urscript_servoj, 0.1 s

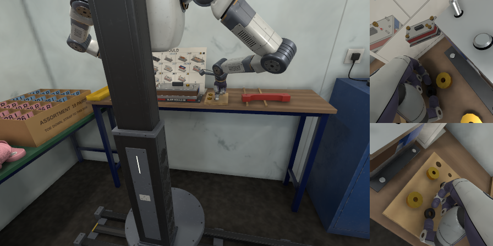R joints 4 52 -43 113 18 -57 48, 404 -251 834, -14 -1 -99, 99 10 -14, 13, tips 18 27 106, 18 65 106, 7 45 63, -10 43 56, -21 42 51. L joints 54 48 -101 100 22 -49 79, 474 209 819, -14 2 -99, -99 8 14, 13, tips 18 -27 106, 18 -66 107, 6 -44 64, -10 -43 56, -22 -41 52. Torso joints 841. Base. Camera -680 -310 1234, 87 21 -45, 21 -98 -5
servoj([0.0768, 0.9020, -0.7509, 1.9637, 0.3171, -0.9952, 0.8332]) # right
rq_move(221) # right
set_thumb([0.018, 0.027, 0.106]) # right
set_index([0.018, 0.065, 0.106]) # right
set_middle([0.007, 0.045, 0.063]) # right
set_ring([-0.010, 0.043, 0.056]) # right
set_little([-0.021, 0.042, 0.051]) # right
servoj([0.9456, 0.8385, -1.7588, 1.7429, 0.3902, -0.8585, 1.3760]) # left
rq_move(221) # left
set_thumb([0.018, -0.027, 0.106]) # left
set_index([0.018, -0.066, 0.107]) # left
set_middle([0.006, -0.044, 0.064]) # left
set_ring([-0.010, -0.043, 0.056]) # left
set_little([-0.022, -0.041, 0.052]) # left
set_torso([0.841])
set_base([0.000, 0.000, 0.0000])

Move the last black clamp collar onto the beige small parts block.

servoj([0.0774, 0.9015, -0.7509, 1.9627, 0.3176, -0.9948, 0.8327]) # right
rq_move(216) # right
set_index([0.017, 0.067, 0.107]) # right
set_middle([0.007, 0.045, 0.064]) # right
set_ring([-0.010, 0.042, 0.056]) # right
set_little([-0.021, 0.042, 0.052]) # right
servoj([0.9459, 0.8380, -1.7590, 1.7421, 0.3908, -0.8584, 1.3757]) # left
rq_move(215) # left
set_thumb([0.017, -0.026, 0.106]) # left
set_index([0.017, -0.067, 0.107]) # left
set_middle([0.006, -0.045, 0.069]) # left
set_ring([-0.010, -0.042, 0.060]) # left
set_little([-0.021, -0.040, 0.055]) # left
set_base([0.000, 0.000, -0.0002])
